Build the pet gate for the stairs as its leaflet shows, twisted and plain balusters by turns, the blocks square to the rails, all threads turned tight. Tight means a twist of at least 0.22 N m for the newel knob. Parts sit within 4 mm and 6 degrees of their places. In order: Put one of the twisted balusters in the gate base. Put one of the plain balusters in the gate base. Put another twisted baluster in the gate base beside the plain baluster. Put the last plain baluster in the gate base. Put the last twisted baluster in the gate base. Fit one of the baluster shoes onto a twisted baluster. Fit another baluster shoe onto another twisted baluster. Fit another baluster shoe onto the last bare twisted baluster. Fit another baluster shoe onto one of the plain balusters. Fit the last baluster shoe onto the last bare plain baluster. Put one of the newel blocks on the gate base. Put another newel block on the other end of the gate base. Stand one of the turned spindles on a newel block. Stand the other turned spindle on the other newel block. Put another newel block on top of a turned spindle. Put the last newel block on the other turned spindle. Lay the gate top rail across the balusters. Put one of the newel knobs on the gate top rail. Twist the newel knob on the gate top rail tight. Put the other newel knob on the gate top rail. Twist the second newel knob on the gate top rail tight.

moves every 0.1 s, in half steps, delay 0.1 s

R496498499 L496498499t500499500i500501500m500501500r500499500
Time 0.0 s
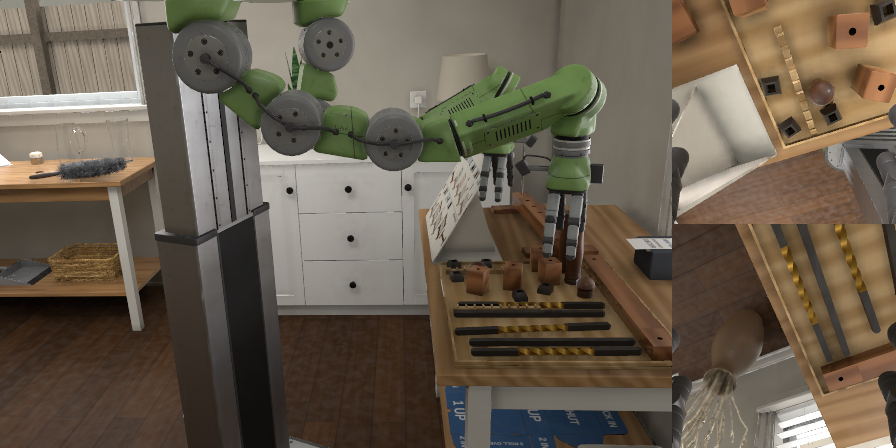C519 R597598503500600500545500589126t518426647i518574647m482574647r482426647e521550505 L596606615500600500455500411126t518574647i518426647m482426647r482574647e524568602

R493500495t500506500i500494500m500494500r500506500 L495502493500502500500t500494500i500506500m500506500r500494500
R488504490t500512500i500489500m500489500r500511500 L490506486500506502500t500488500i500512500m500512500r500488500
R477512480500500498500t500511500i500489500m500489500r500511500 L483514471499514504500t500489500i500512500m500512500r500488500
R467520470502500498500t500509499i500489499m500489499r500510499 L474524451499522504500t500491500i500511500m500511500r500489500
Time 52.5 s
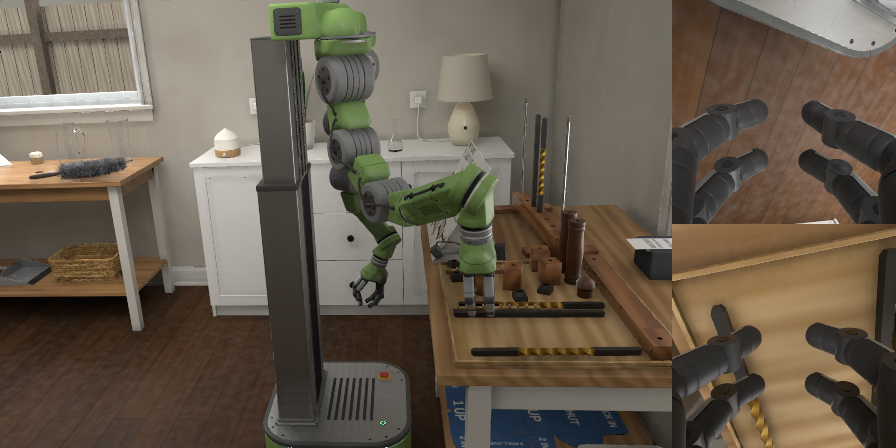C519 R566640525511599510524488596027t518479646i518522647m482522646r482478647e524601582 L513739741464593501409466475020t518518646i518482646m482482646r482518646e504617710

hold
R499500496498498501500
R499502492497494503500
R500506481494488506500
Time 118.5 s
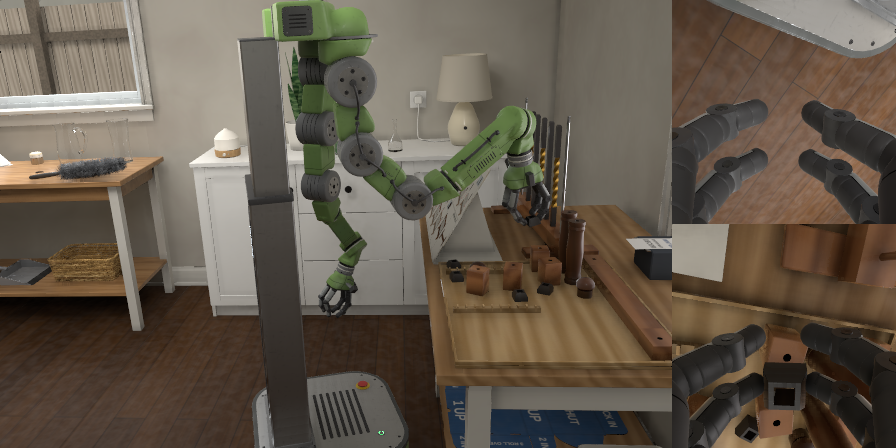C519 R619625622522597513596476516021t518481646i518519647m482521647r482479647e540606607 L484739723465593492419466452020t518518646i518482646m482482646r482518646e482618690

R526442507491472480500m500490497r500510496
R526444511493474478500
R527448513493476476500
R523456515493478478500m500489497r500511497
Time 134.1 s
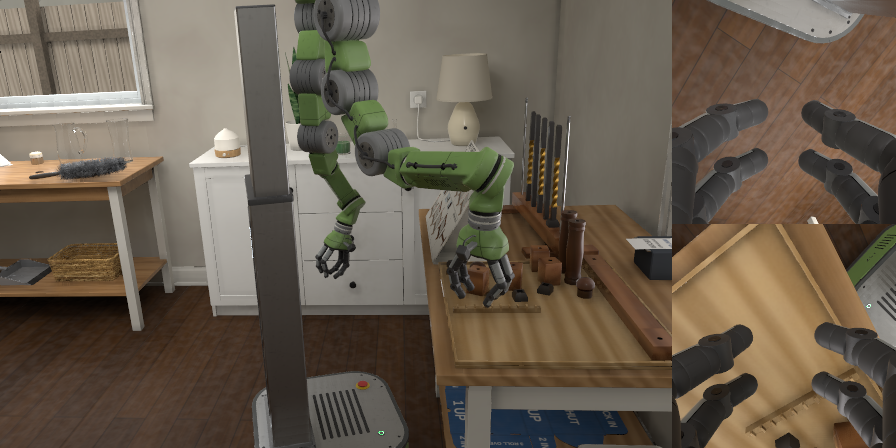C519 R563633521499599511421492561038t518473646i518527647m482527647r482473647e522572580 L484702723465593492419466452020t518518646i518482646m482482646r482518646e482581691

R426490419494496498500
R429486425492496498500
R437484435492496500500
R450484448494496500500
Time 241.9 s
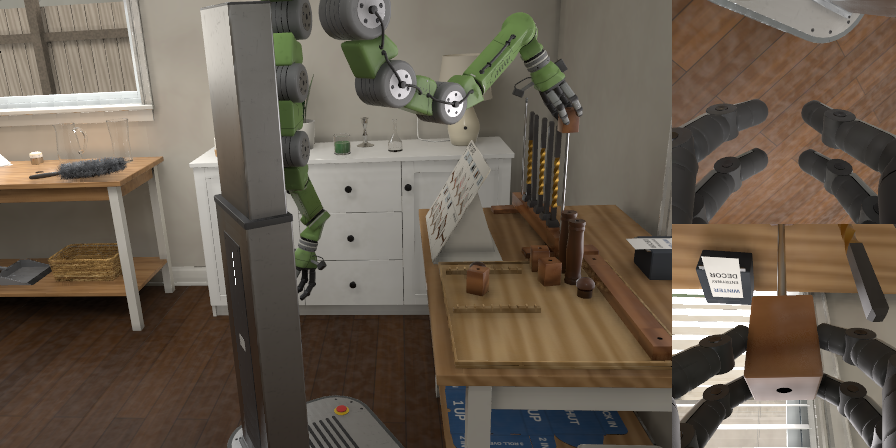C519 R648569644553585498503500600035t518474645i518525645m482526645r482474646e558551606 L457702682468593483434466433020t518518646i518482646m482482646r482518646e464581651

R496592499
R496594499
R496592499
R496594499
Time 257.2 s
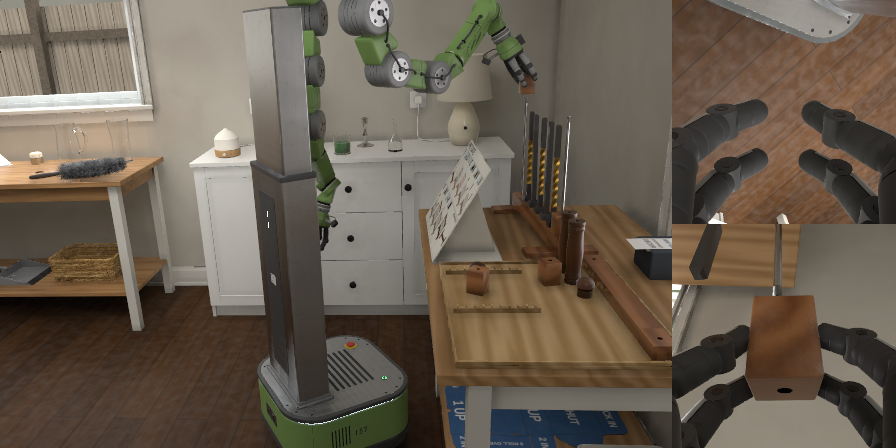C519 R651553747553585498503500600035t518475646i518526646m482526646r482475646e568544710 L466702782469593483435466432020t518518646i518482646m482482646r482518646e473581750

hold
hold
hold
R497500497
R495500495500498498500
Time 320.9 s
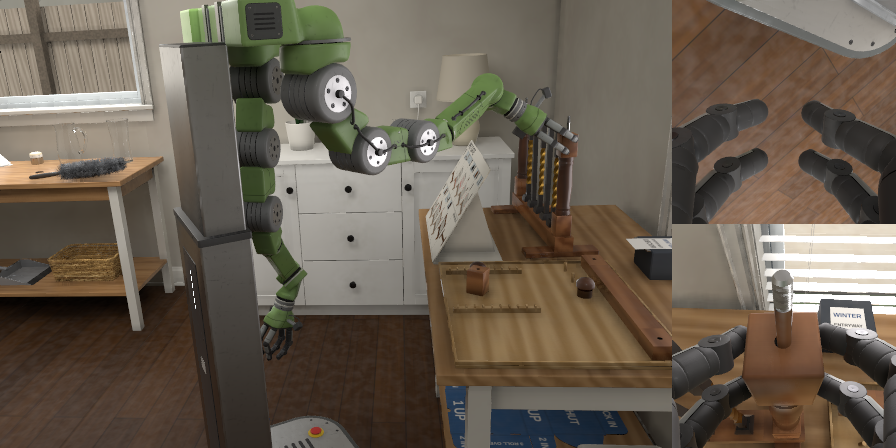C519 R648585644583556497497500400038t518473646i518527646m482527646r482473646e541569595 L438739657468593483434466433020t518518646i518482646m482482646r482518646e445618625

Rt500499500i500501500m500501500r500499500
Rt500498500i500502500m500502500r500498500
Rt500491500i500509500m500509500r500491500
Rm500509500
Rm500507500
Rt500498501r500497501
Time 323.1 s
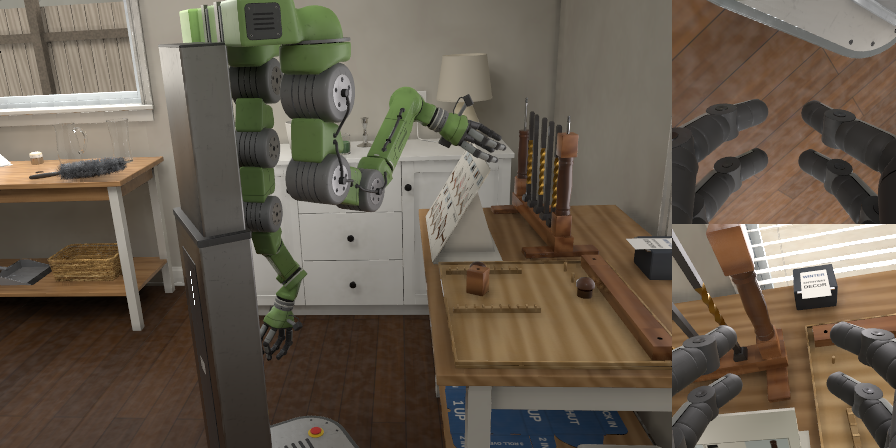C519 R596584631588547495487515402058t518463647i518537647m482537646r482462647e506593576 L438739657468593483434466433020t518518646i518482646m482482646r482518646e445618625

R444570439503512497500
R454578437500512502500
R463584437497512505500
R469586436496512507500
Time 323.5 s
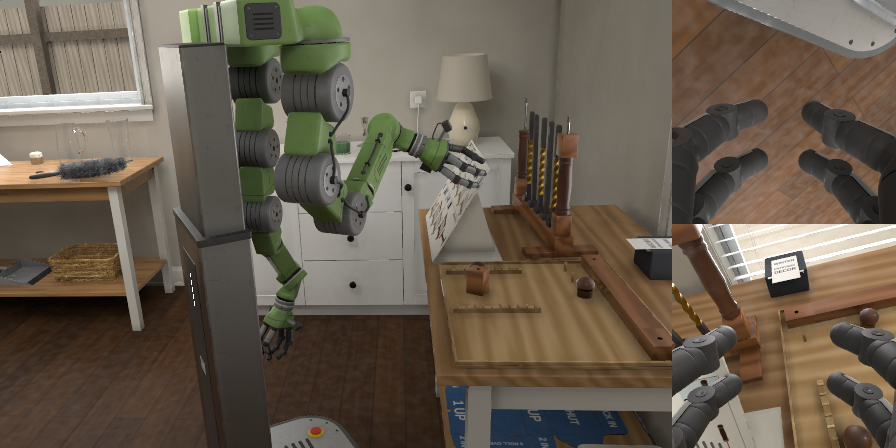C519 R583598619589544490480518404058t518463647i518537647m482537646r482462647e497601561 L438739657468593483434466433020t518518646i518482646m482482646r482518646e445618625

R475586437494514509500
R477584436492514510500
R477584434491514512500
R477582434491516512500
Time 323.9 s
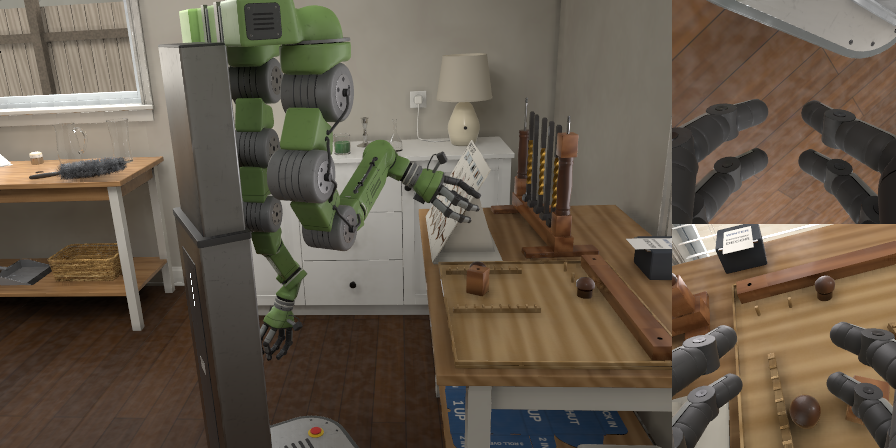C519 R577616605585549481471513405058t518463647i518537647m482537646r482462647e491605550 L438739657468593483434466433020t518518646i518482646m482482646r482518646e445618625

R479578438491516514500
R481570447493514515500
R486556460494510511500
R491538474496506507500
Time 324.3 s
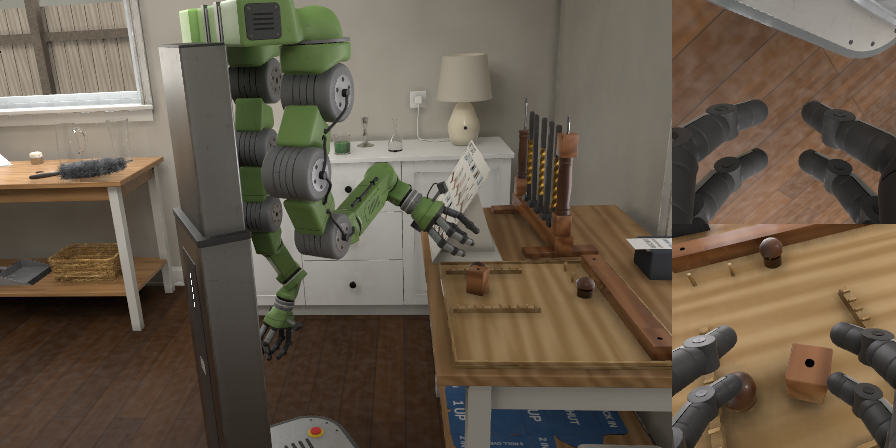C519 R573633592577556469460504408058t518463647i518537647m482537646r482462647e488606544 L438739657468593484434466433020t518518646i518482646m482482646r482518646e445618625

R495520485499504504500
R499506494500502502500
hold
hold
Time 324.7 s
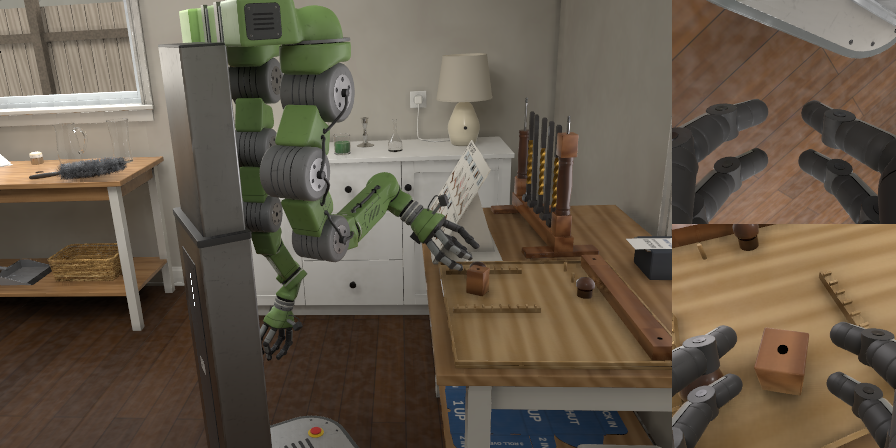C519 R572639588574558465457500410058t518463647i518537647m482537646r482462647e487607543 L438739657468593483434466433020t518518646i518482646m482482646r482518646e445618625

hold
hold
hold
R500500502
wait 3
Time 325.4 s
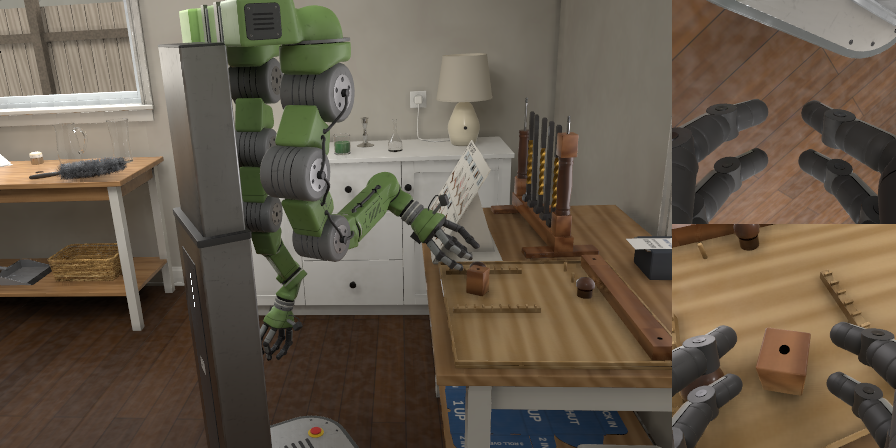C519 R572639588574558465457500410058t518463647i518537647m482537646r482462647e487607543 L438739657468593483434466433020t518518646i518482646m482482646r482518646e445618625

R502506498t500499500
R505514497
R510526494
R514536493500502500500
R516542491
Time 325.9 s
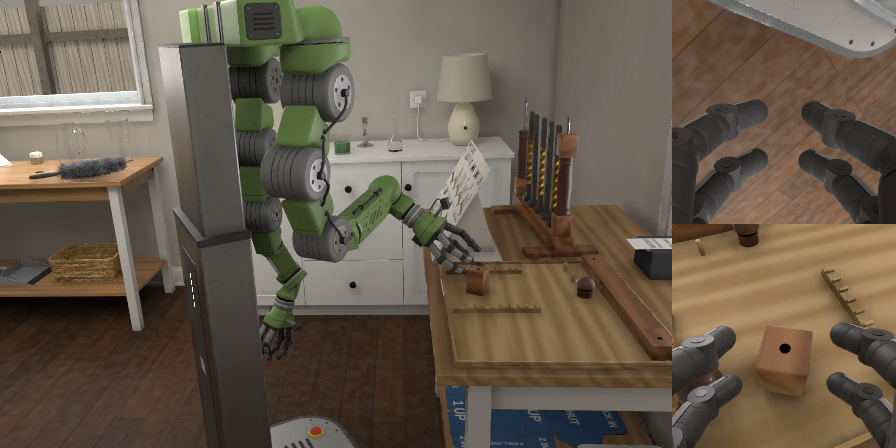C519 R573642588574558465457500410059t518462647i518537647m482537646r482462647e487607543 L438739657468593483434466433020t518518646i518482646m482482646r482518646e445618625

R516542491
R512536490
R510524494500500500500
R505516497
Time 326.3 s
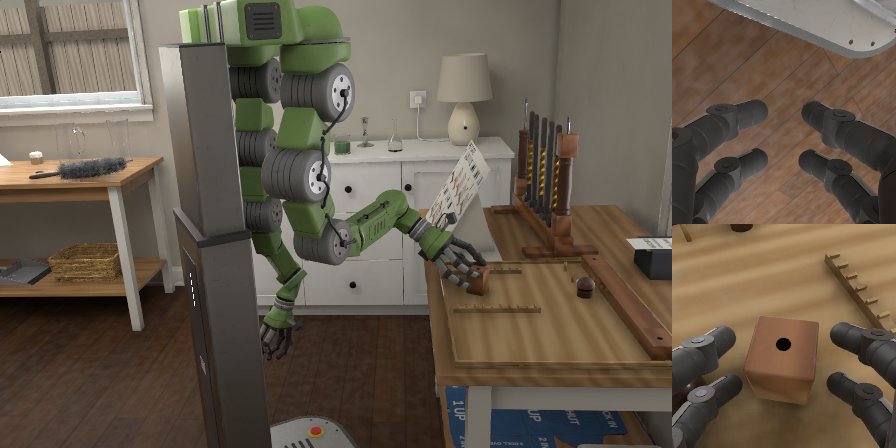C519 R576650586573558464456500410059t518462647i518537647m482537646r482462647e488609544 L438739657468593483434466433020t518518646i518482646m482482646r482518646e445618625

R500508498
R500502498
hold
hold
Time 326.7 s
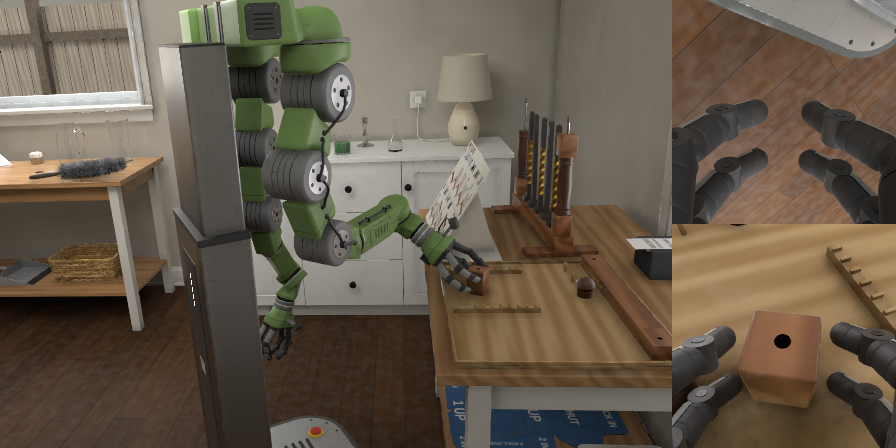C519 R577653586573558464456500410059t518462647i518537647m482537646r482463647e488610545 L438739657468593483434466433020t518518646i518482646m482482646r482518646e445618625

hold
Rt500506500i500494500m500495501r500506500
Rt500511500i500489500m500489501r500511500
Rt500512500i500488500m500488500r500512500
Rt500504499i500494499m500495499r500506499
Rt500512496i500481494m500482494r500519494
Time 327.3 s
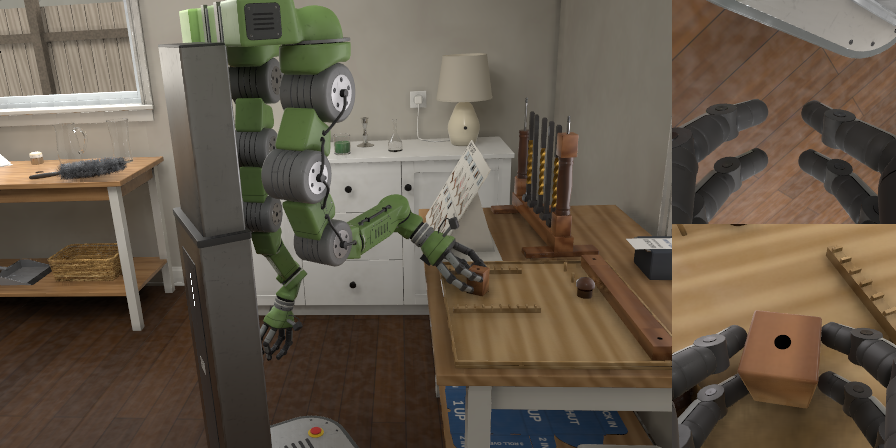C519 R577653586573558464456500410041t518472647i518529647m482529647r482471647e488610545 L438739657468593483434466433020t518518646i518482646m482482646r482518646e445618625

Rt500522491i500466485m500468486r500533486
Rt500530487i500457478m500459479r500542478
Ri500459479m500460480
R498496500r500541480
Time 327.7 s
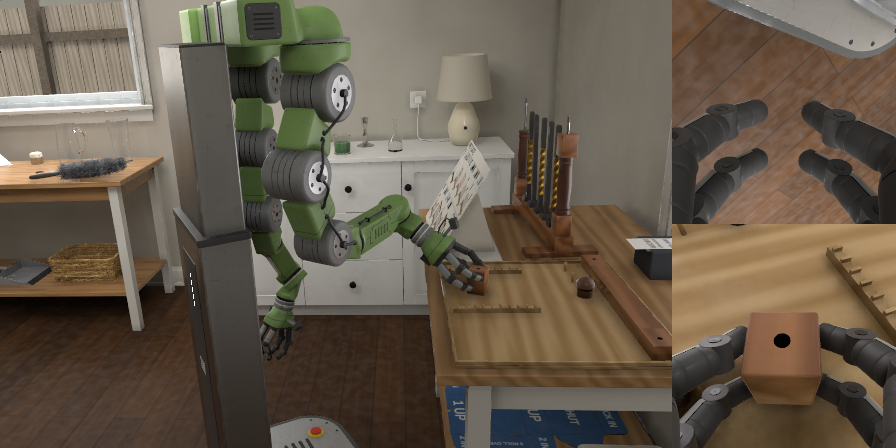C519 R577653586573558464456500410036t518474645i518526646m482525645r482474646e488610545 L438739657468593483434466433020t518518646i518482646m482482646r482518646e445618625

R498490502
R495478503
R493464503
R494448507498500498500
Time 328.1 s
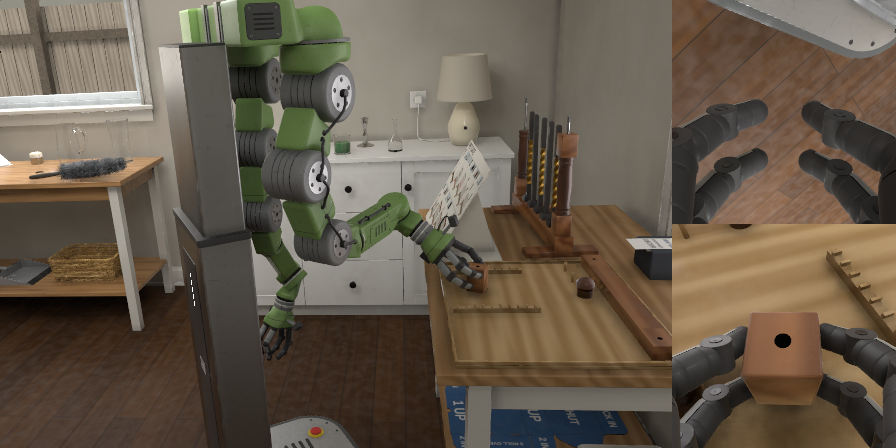C519 R577651586573558464456500410035t518475645i518526646m482525645r482474645e488609545 L438739657468593483434466433020t518518646i518482646m482482646r482518646e445618625

R497432514499500494500
R507418524501500488500
R520412531499502485500
R532408540501502484500
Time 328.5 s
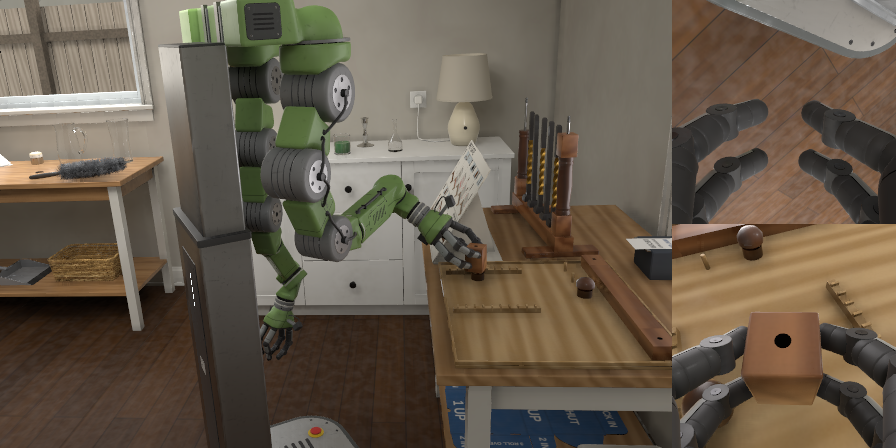C519 R577637589576554465457502410035t518475645i518526646m482525645r482474645e489607546 L438739657468593484434466433020t518518646i518482646m482482646r482518646e445618625

R539406545503502484500
R543408548505502487500
R545408549507502487500
R543408548509500488500
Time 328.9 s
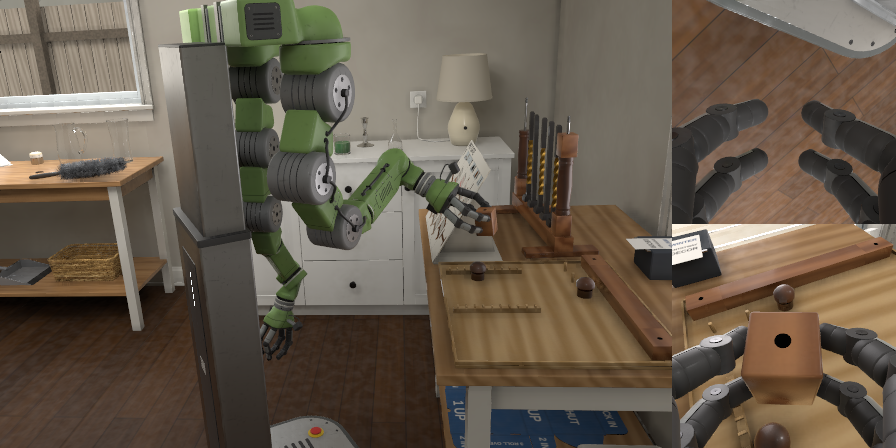C519 R585617598581547464456508411035t518475645i518526646m482525645r482474645e495604556 L438739657468593483434466433020t518518646i518482646m482482646r482518646e445618625

R542408550508498490500
R540412554506498491500
R538414559506498493500
R534420569505496497500
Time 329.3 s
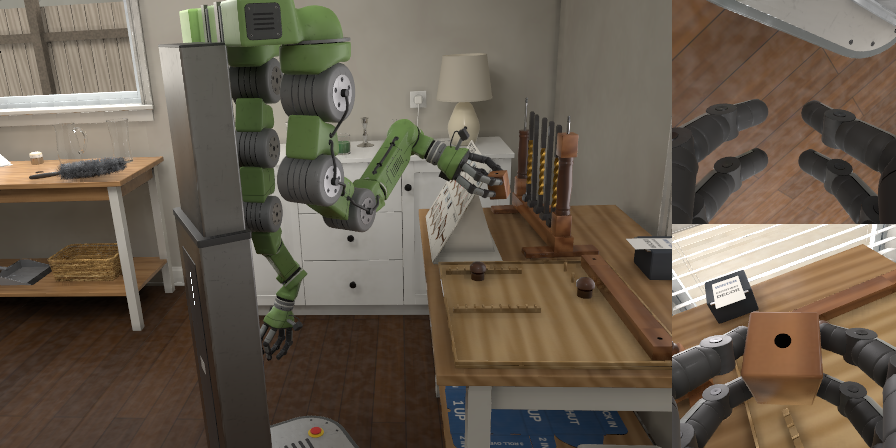C519 R594598609584542466457516411035t518475645i518526646m482525645r482474645e503599570 L438739657468593483434466433020t518518646i518482646m482482646r482518646e445618625

R528426578504494499500
R520436586502492502500
R515448593499492506500
R509458600496492509500
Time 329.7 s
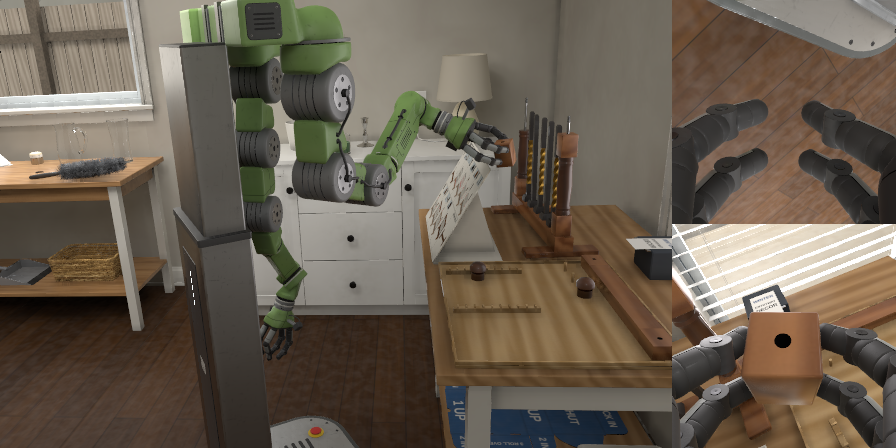C519 R601583626585543470459518411035t518475645i518526646m482525645r482474645e512589585 L438739657468593483434466433020t518518646i518482646m482482646r482518646e445618625

R504464605495492513500
R498470602496492518500
R497472591496492518500
R495478571495494515500
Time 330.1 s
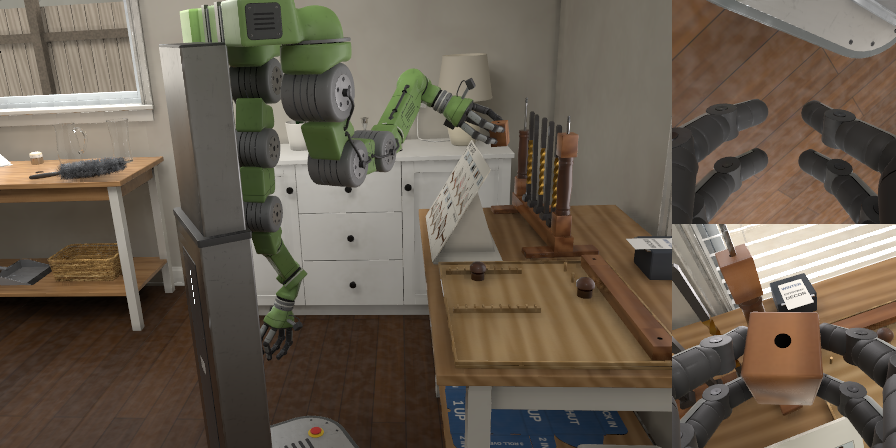C519 R603575648582549472462511408035t518475645i518526646m482525645r482474645e518573602 L438739657468593483434466433020t518518646i518482646m482482646r482518646e445618625

R495484544496496509500
R495490522499496506500
hold
hold
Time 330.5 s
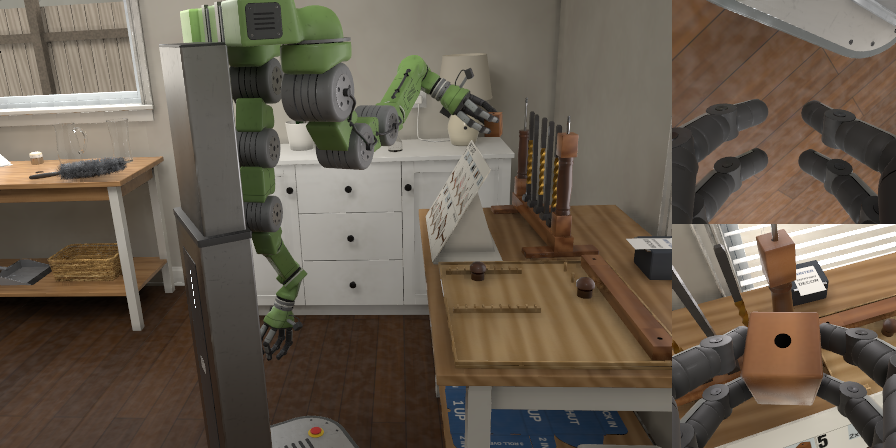C519 R602571659579555472464505407035t518475645i518526646m482525645r482474645e520561611 L438740657468593483434466433020t518518646i518482646m482482646r482518646e445618625

hold
hold
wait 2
R497498495
hold
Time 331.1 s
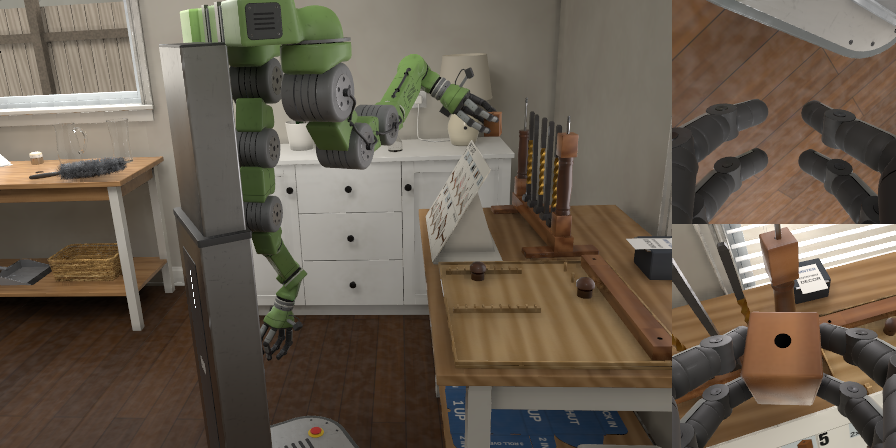C519 R602571660579555473464505407035t518475645i518526646m482525645r482474645e520561611 L438739657468593483434466433020t518518646i518482646m482482646r482518646e445618625

hold
hold
B502502500
B507508500
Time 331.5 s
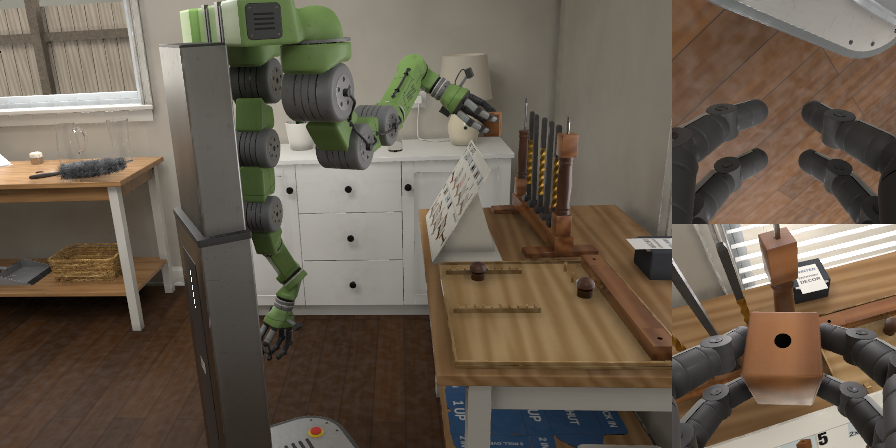C519 R602571659579555473464505407035t518475645i518526646m482525645r482474645e520562611 L438739657468593483434466433020t518518646i518482646m482482646r482518646e445618625

B515516500
B523524501
R502504509 B531532501
B537539501
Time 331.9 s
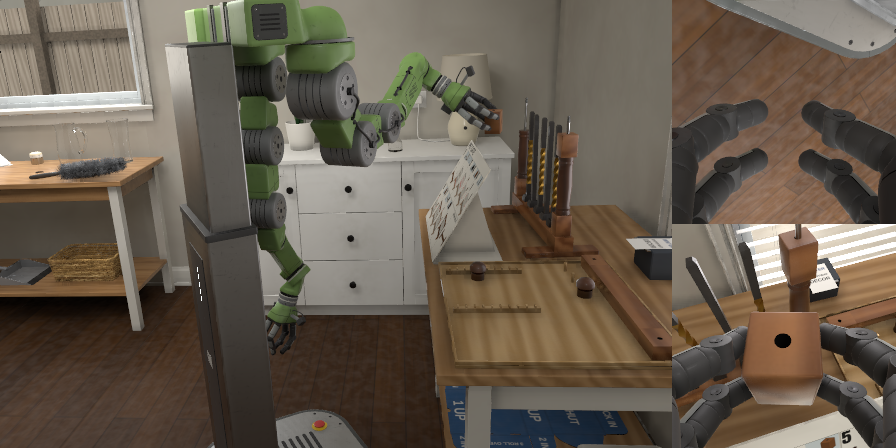C519 R605571668579555473464506407035t518475645i518526646m482525645r482474645e523562618 L441739666469594484434466433020t518518646i518482646m482482646r482518646e447618633

B541544501
B544547501
B545548501
B546548501
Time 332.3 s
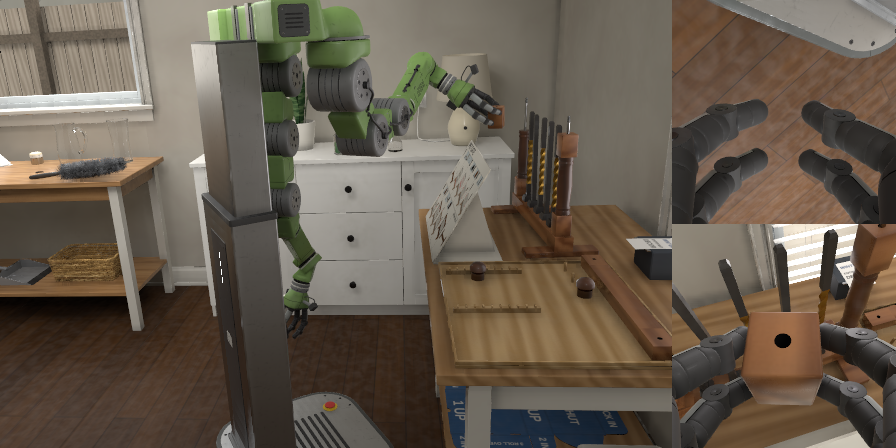C519 R613571695579555473465505407035t518475645i518526646m482525645r482474645e531562642 L449739692468593483434466433020t518518646i518482646m482482646r482518646e455618656

B545547501
B542544501
B537540501
B532534501
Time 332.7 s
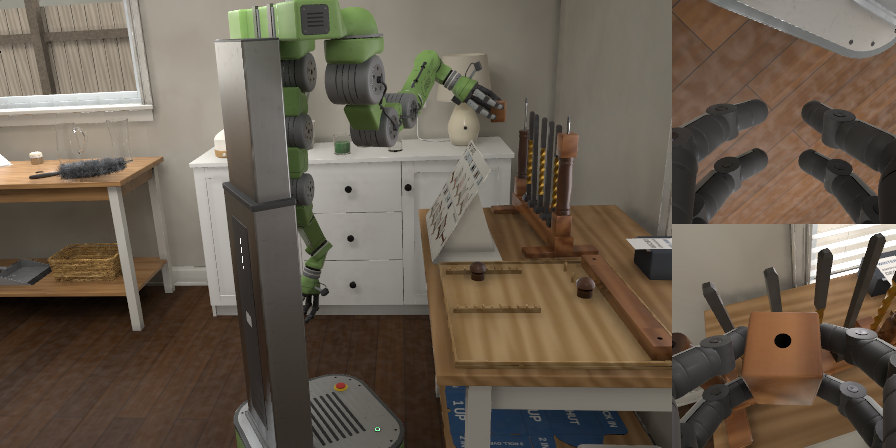C519 R622572721579555473465505407035t518475645i518526646m482525645r482474645e539562668 L457740717468593483434466433020t518518646i518482646m482482646r482518646e464618683

B526528501
B518519500
B510511500
hold
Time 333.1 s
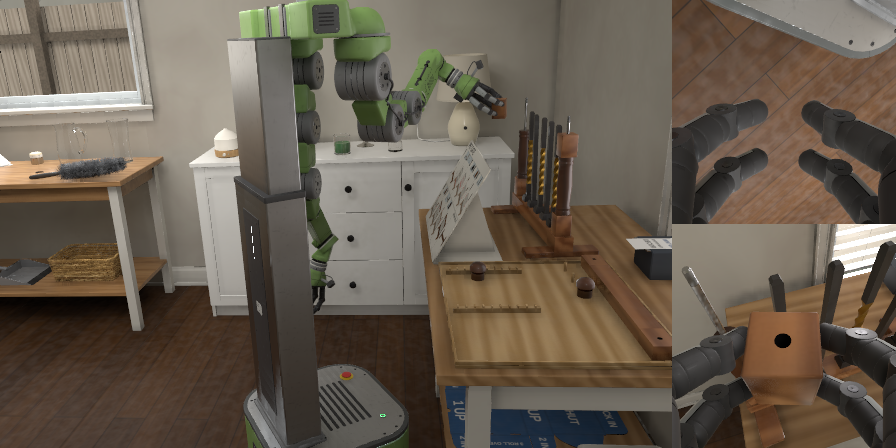C519 R626572736579555473465505406035t518475645i518526646m482525645r482474645e544562684 L462740731469593483434466433020t518518646i518482646m482482646r482518646e469618698

hold
hold
hold
hold
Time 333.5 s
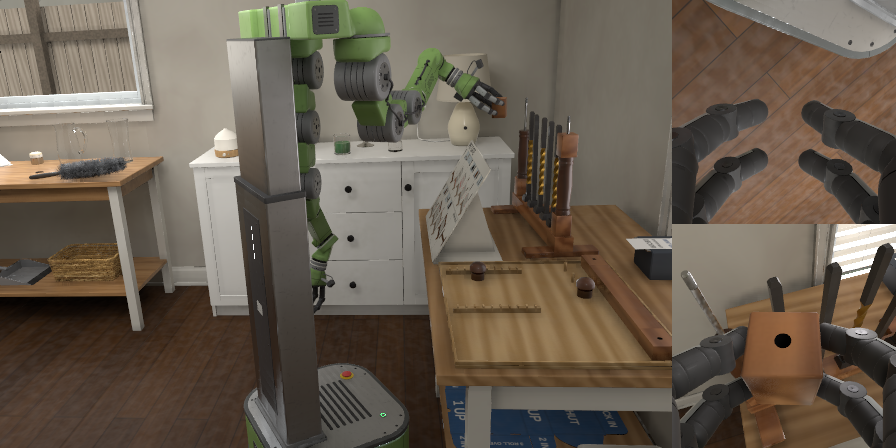C519 R626571734579555474465506407035t518475645i518526646m482525645r482474645e545562685 L461739731469594483434466433020t518518646i518482646m482482646r482518646e469618699

R507494504498498500500 L500500500
R514482503498494502500
R523464505498490502500
R537448508495486503500
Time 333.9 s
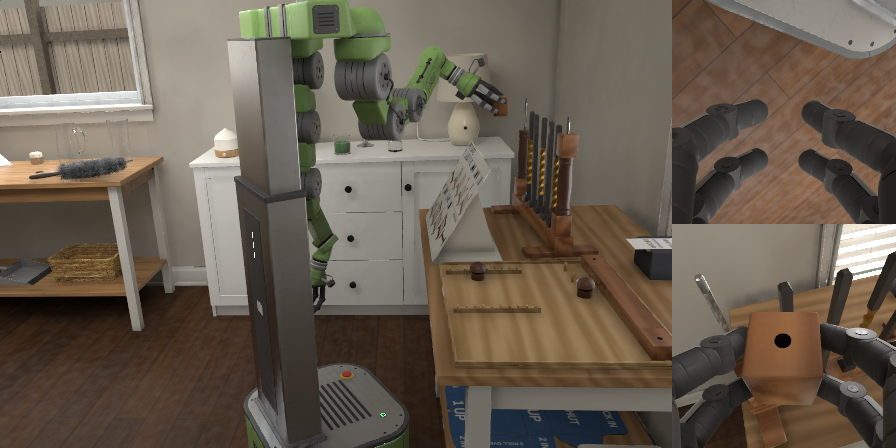C519 R628569737579555475468504405035t518475645i518526646m482525645r482474645e546560686 L462739732469593483434466433020t518518646i518482646m482482646r482518646e469618700

R548438515497482503500
R554434523499480504500
R560438526500478502500
R560446526500476500500
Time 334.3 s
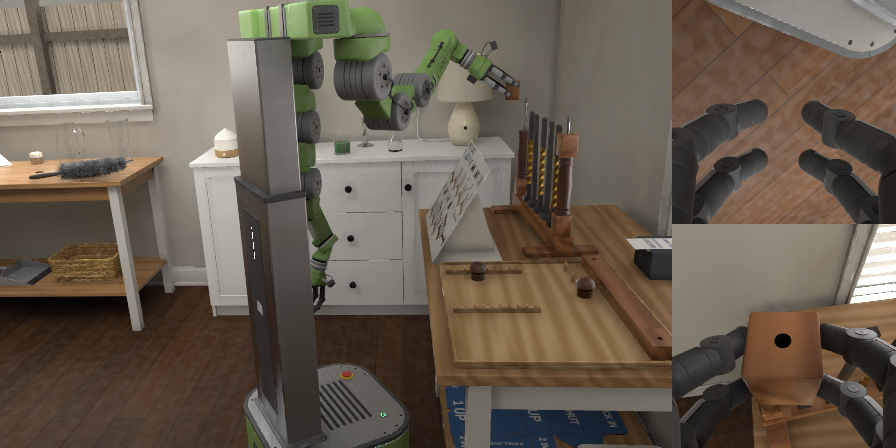C519 R639557741581557484480501402035t518475645i518526646m482525645r482474645e551550688 L462739731469593483434466433020t518518646i518482646m482482646r482518646e469618699

R554468523500476500500
R545490518500478500500
R532510511500486500500
R517520506500492500500
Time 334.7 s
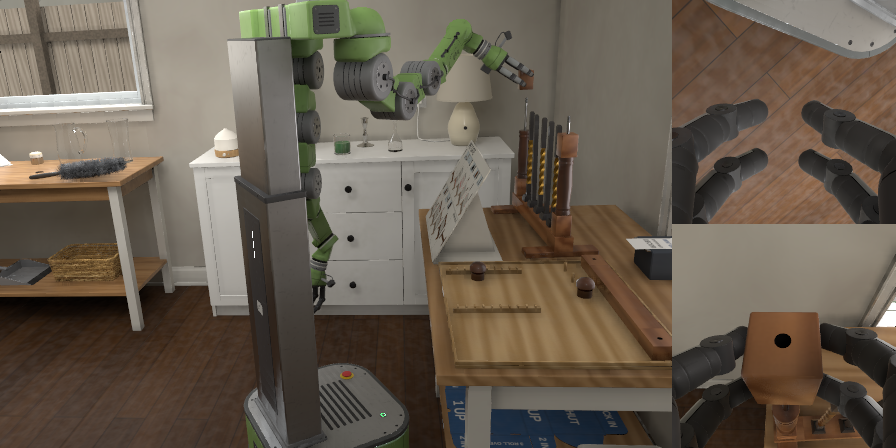C519 R650552746582557495495500400035t518475645i518526646m482525645r482474645e558542689 L462739731469593483434466433020t518518646i518482646m482482646r482518646e469618699

R506518501
R498512498
hold
hold
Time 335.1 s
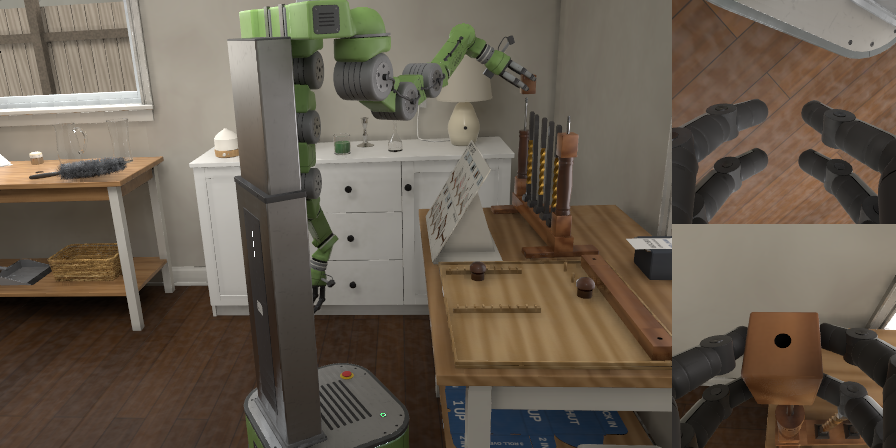C519 R651555747582557497497500400035t518475645i518526646m482525645r482474645e559544688 L462739731469593483434466433020t518518646i518482646m482482646r482518646e469618699

R499498496
hold
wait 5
R497498493
R497498493502498500500
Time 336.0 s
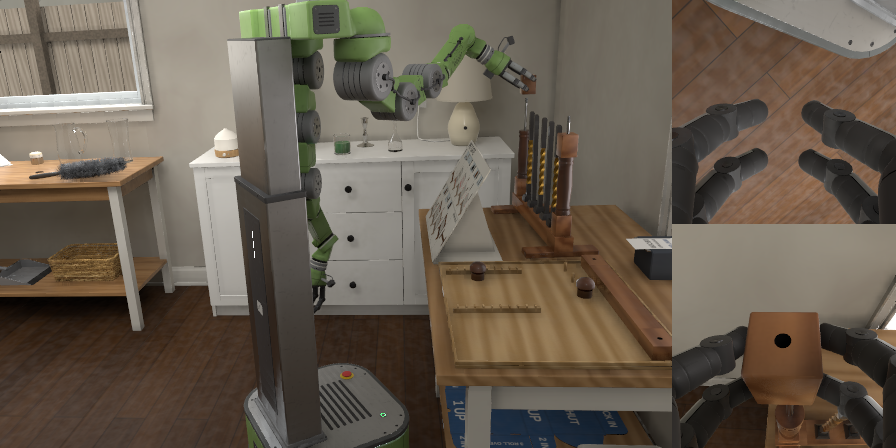C519 R651555747582557497497500400035t518475645i518526646m482525645r482474645e559544688 L462739731469593483434466433020t518518646i518482646m482482646r482518646e469618699

R495498493
R494498492500496500500
R494502492500496500500
R494504492502496498500
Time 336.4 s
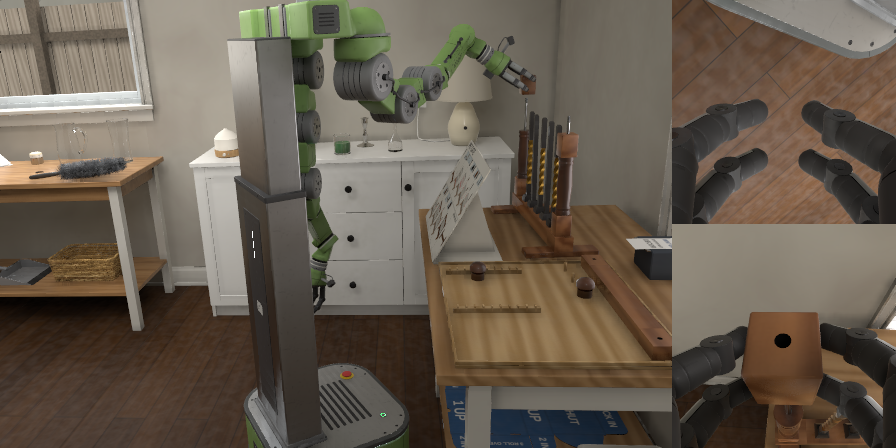C519 R651556746582557499499500400035t518475645i518526646m482525645r482474645e559546687 L462739731469593483434466433020t518518646i518482646m482482646r482518646e469618699

R495512493
R497516493500498500500
R499526496t501528488i499458479m499461482
R498538498
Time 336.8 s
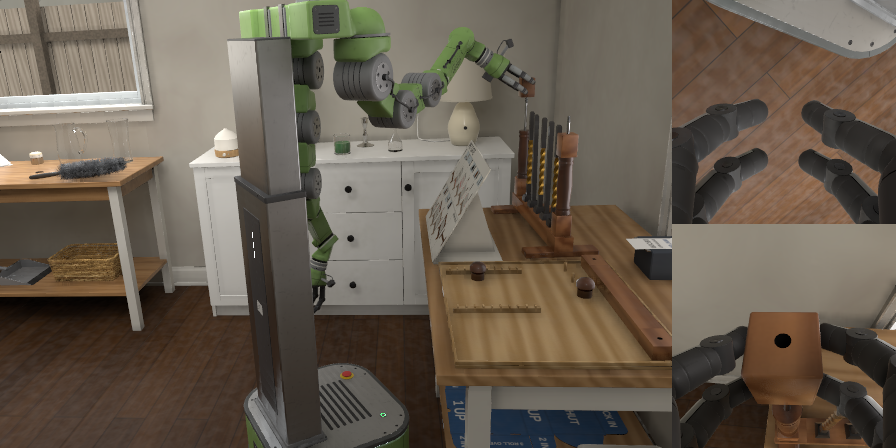C519 R650558746582557501501501400035t518475645i518526646m482525645r482474645e558551686 L462739731469593483434466433020t518518646i518482646m482482646r482518646e469618699

R498560498
R499572496
R499580496
R499576496
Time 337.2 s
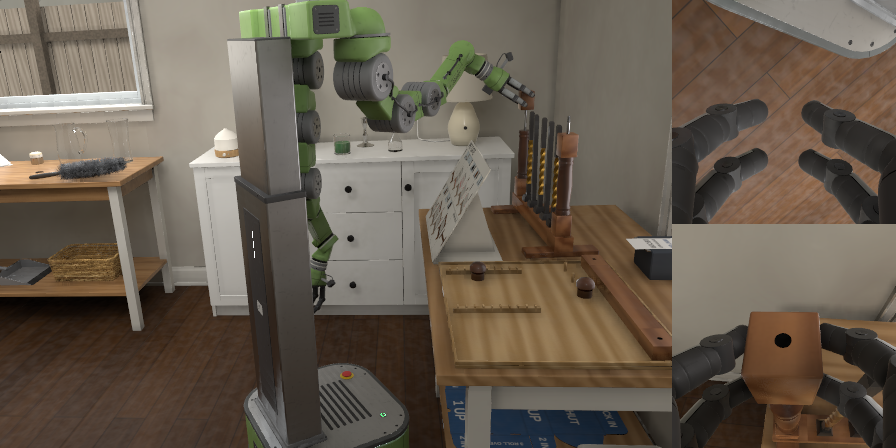C519 R650570746582557501501501400035t519475645i518526646m482525645r482474645e557558684 L462739731469593483434466433020t518518646i518482646m482482646r482518646e469618699

R497560497
R497542497
R499524496
R499510496
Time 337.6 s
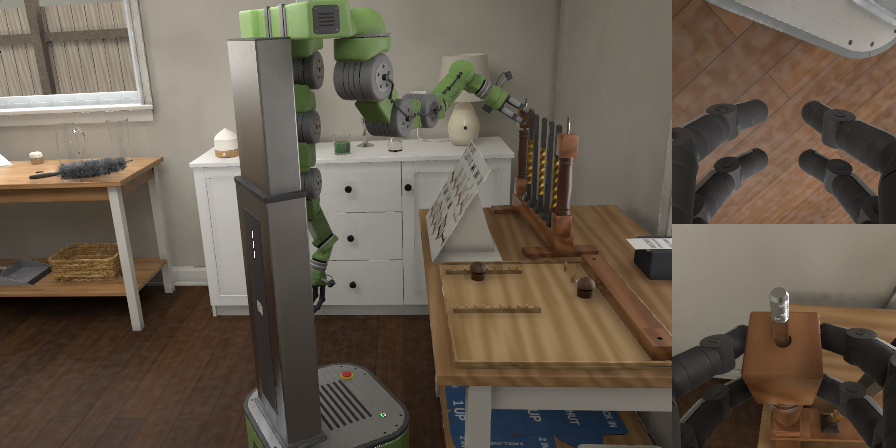C519 R650583746582557501501501400035t519475645i518526646m482525645r482474645e556565683 L462739731469593483434466433020t518518646i518482646m482482646r482518646e469618699

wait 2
R498498498t500522492i500467486m500469488r500532487
Rt500508498i500488497m500489497r500512497
Rt500499500i500500501m500500501r500500501
Rt500499500i500501500m500501500r500499500
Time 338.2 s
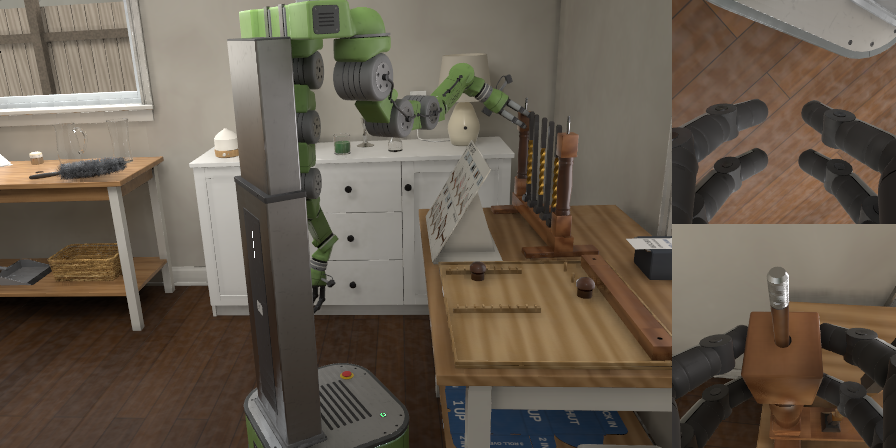C519 R650585746582557501501501400037t519474646i518527646m482526646r482473646e556566683 L462739731469593483434466433020t518518646i518482646m482482646r482518646e469618699

Rt500498500i500501500m500501500r500499500
Ri500501499m500501499r500499499
Rt500495500i500505500m500506500r500495500
Rt500491500i500509500m500510500r500491500
Rt500493501i500507501m500508501
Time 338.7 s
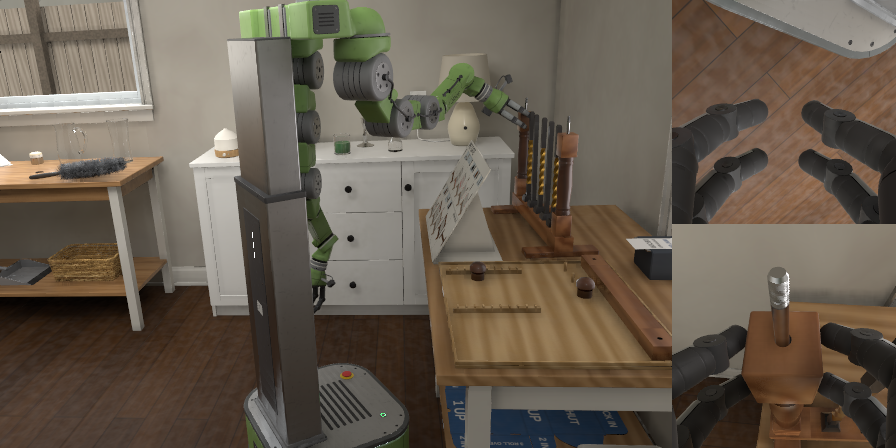C519 R650585746582557501501501400046t519469646i518531646m482531646r482469646e556566683 L462739731469593483434466433020t518518646i518482646m482482646r482518646e469618699

Rt500495501i500504500r500495500
R497498495
R491496496i500501500
R482492496r500500501
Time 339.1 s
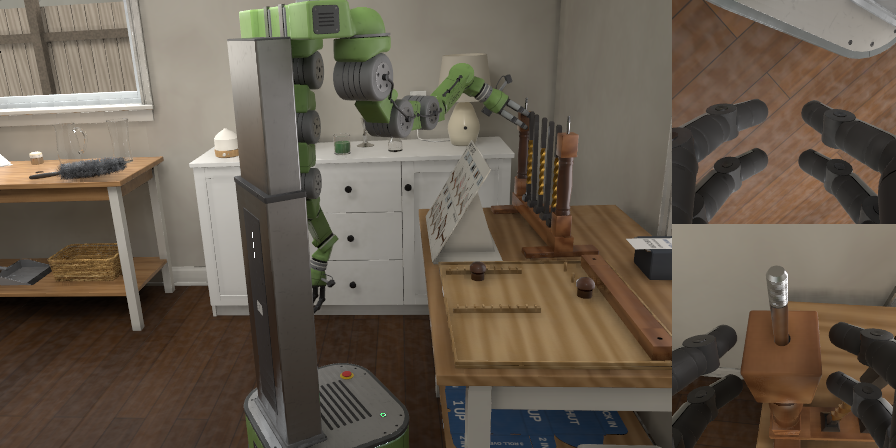C519 R650585746582557501501500400058t519463647i518537647m482537647r482463646e556566683 L462739731469593483434466433020t518518646i518482646m482482646r482518646e469618699

R468484497
R456480496
R450476495
R449478497
